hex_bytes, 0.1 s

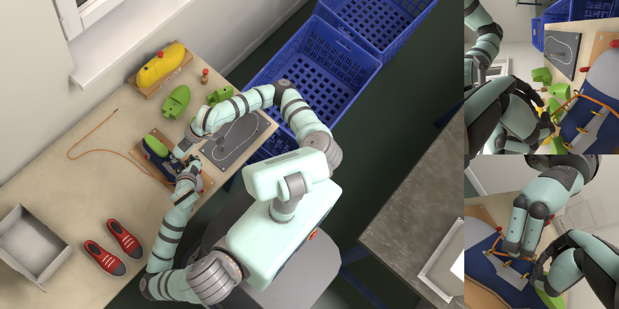R 4 1517 567, -23 96 12, -63 -6 -78, 0, tips 15 32 90, 16 43 92, 5 38 53. L 30 1517 546, -44 72 54, -72 8 -69, 4, tips 15 -27 90, 15 -52 92, 5 -36 62. Base. Camera 2436, 12 93 36, 99 -12 0

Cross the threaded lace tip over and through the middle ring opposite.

800800800800800800FFD8008008008008008008008008007E57FB81F7CA8287F3EE67FF80C800800800800800800800800800800
